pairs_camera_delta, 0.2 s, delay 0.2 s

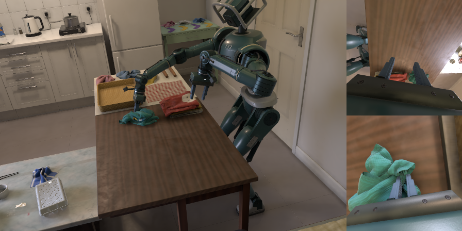R -233 -18 1869, -20 95 23, -25 -27 93, 13. L 120 -92 1495, -20 85 49, -96 -5 -29, 50. Base. Camera 1656, -9 -87 -48

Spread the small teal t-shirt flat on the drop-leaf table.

R: position x=+2 y=+5 z=-5 rotation rx=+0.2 ry=-0.1 rz=+0.0 grip=-8 | L: position x=+0 y=+0 z=+0 | base forward=+0 left=+0 turn_left=+0.0
